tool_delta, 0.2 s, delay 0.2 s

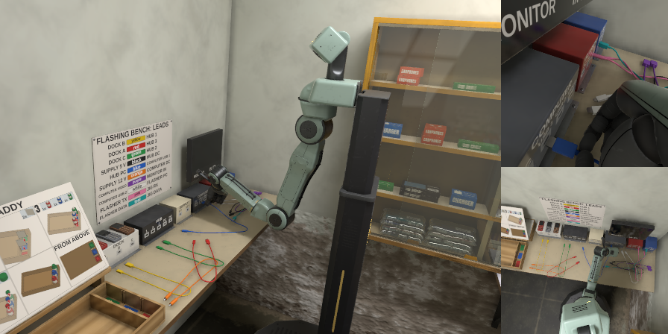R -151 783 1721, -37 92 9, 44 9 89, 0, tips 22 45 129, 25 63 131, 8 53 81, -14 50 72. Base. Camera 817, 2 31 95, 100 -7 0

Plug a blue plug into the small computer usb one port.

R506500502500500500500t501502498i501496498m500500500r500500500 B500500500
